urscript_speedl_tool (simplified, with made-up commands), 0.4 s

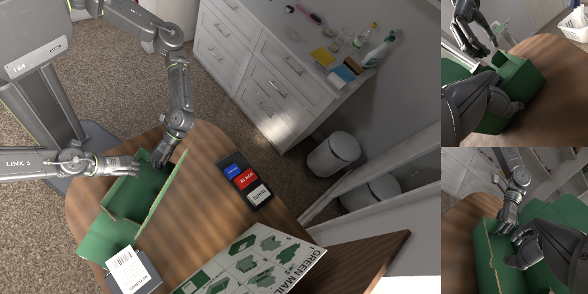R -133 778 319, 20 98 7, 91 -21 35, 29, tips 13 18 104, 18 60 105, 3 61 105, -10 61 102, -23 63 92. L -50 866 394, -7 99 -10, 56 12 82, 3, tips 14 -29 104, 18 -46 105, 3 -43 105, -11 -42 102, -23 -41 92. Base. Camera 888, 19 86 48, 98 -22 0

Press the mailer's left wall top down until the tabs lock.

right: speedl(in_tool([-0.116, -0.067, 0.000, 0.15, 0.09, -0.54]), a=5)
right: rq_move(162)
right: set_thumb([0.000, 0.000, 0.000])
right: set_index([0.000, 0.000, 0.000])
right: set_middle([0.000, 0.000, 0.000])
right: set_ring([0.000, 0.000, 0.000])
right: set_little([0.000, 0.000, 0.000])
left: speedl(in_tool([0.000, 0.001, 0.000, 0.00, 0.00, 0.00]), a=5)
left: rq_move(255)
left: set_thumb([0.000, 0.000, 0.000])
left: set_index([0.000, 0.000, 0.000])
left: set_middle([0.000, 0.000, 0.000])
left: set_ring([0.000, 0.000, 0.000])
left: set_little([0.000, 0.000, 0.000])
set_base([0.000, 0.000, 0.000])
